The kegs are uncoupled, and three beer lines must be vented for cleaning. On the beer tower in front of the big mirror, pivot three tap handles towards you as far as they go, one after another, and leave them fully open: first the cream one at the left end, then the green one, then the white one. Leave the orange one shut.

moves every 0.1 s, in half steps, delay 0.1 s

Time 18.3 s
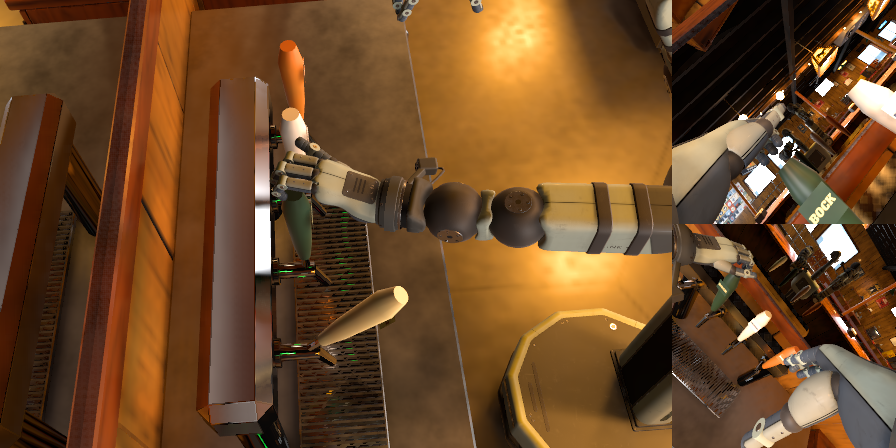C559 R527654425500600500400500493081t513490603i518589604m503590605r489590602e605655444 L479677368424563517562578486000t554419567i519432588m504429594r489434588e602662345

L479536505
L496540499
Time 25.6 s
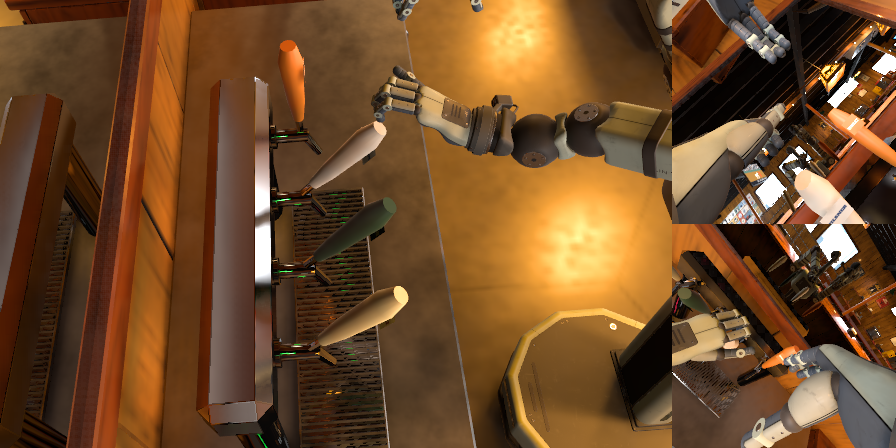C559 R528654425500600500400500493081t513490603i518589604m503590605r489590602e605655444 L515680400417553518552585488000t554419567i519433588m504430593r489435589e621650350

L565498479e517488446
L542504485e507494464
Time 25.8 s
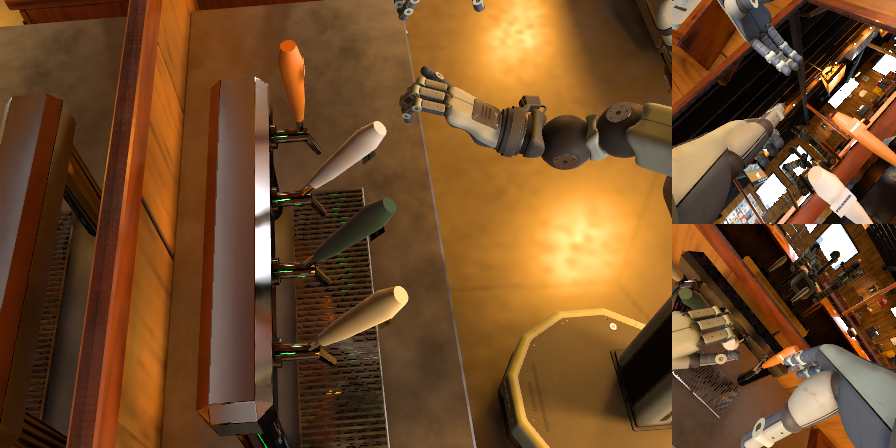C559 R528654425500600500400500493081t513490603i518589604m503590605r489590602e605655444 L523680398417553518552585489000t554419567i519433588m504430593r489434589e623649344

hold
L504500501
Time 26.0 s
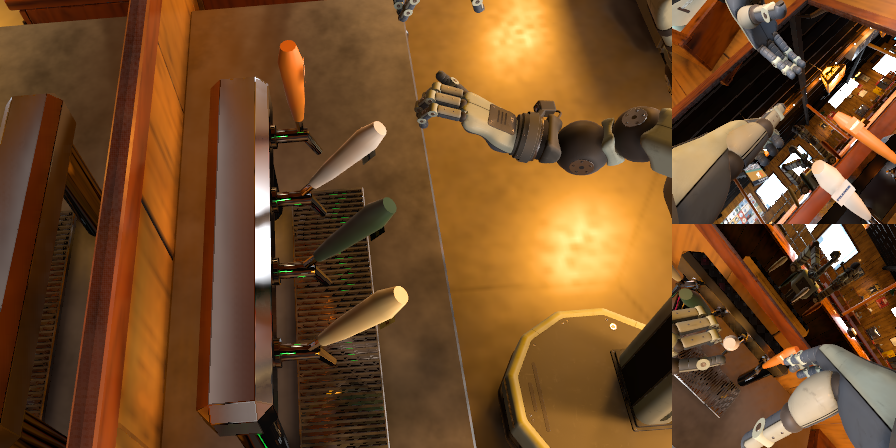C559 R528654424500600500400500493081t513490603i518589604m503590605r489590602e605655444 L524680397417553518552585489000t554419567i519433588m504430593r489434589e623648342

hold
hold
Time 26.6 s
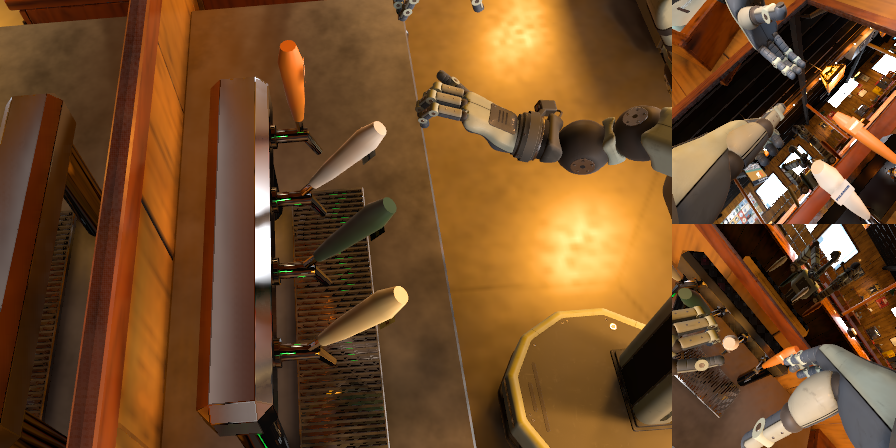C559 R528654425500600500400500493081t513490603i518589604m503590605r489590602e605655444 L525680397417553518552585489000t554419567i519433588m504430593r489434589e624648342

hold
hold
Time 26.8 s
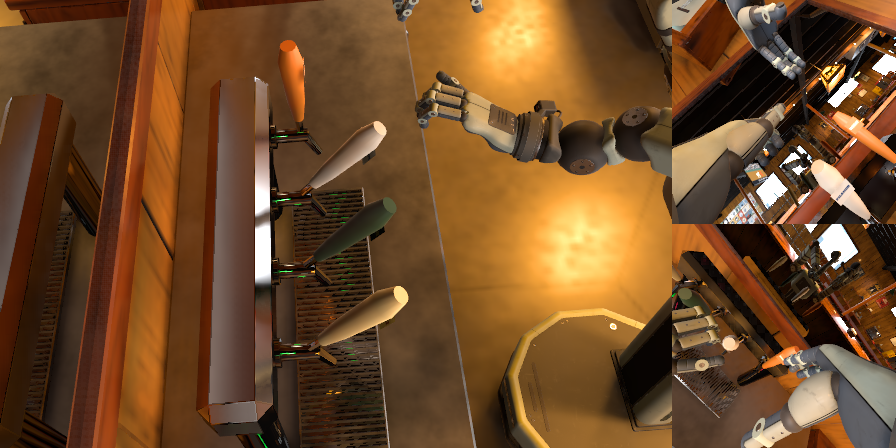C559 R527654425500600500400500493081t513490603i518589604m503590605r489590602e605655444 L524680397417553518552585489000t554419567i519433588m504430593r489434589e624648342

hold
hold
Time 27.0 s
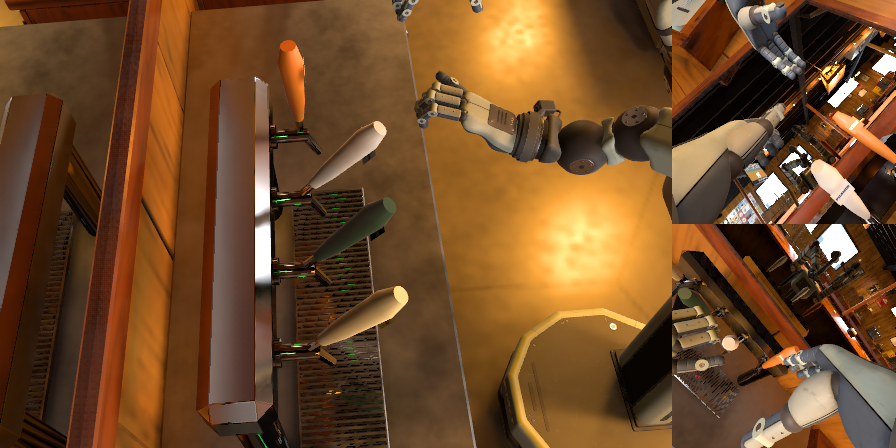C559 R527654425500600500400500493081t513490603i518589604m503590605r489590602e605655444 L524680397417553518552585489000t554419567i519433588m504430593r489434589e624648342

hold
hold
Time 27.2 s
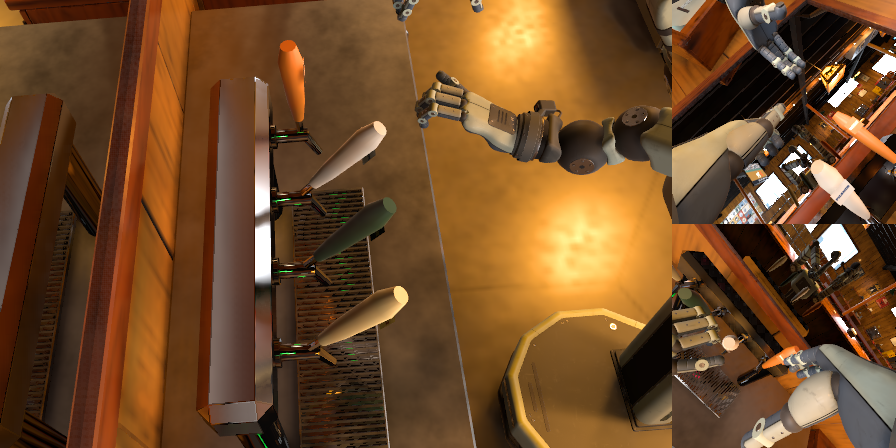C559 R528654425500600500400500493081t513490603i518589604m503590605r489590602e605655444 L525680397417553518552585489000t554419567i519433588m504430593r489434589e624648342

hold
hold
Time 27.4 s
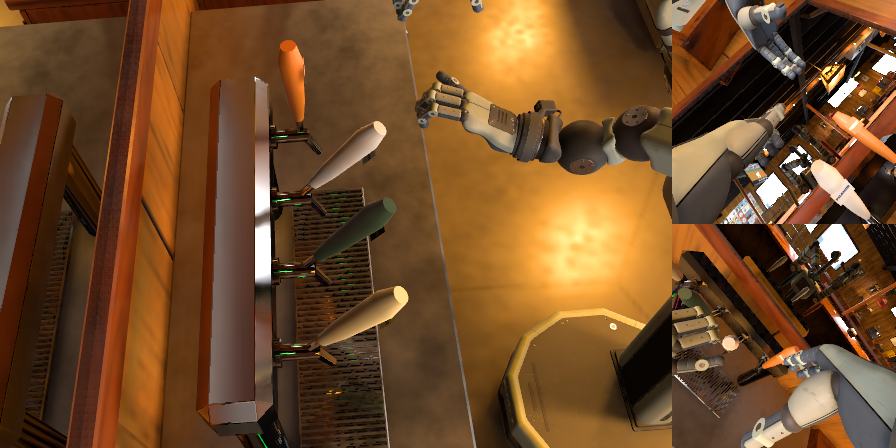C559 R528654425500600500400500493081t513490603i518589604m503590605r489590602e605655444 L524680397417553518552585489000t554419567i519433588m504430593r489434589e624648342

done
